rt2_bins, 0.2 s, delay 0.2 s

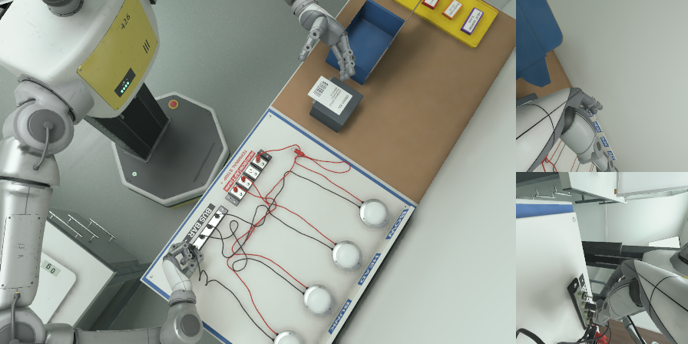R 426 -331 62, 14 78 -61, -99 17 -1, 0, tips 18 44 123, 18 66 124, 7 48 68, -11 47 60. L 546 187 329, 30 -95 9, -90 -25 35, 104, tips 9 10 133, 25 -112 135, 6 -113 135, -11 -113 131. Base. Camera 568 -260 1093, -7 19 -98, 90 43 2

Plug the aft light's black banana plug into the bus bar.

0 128 128 125 128 128 128 254 128 128 128 128 128 128 128 128 128 128 128 128 128 128 128 128 128 128 0 128 128 128 128 128 128 128 128 128 128 128 128 128 128 128
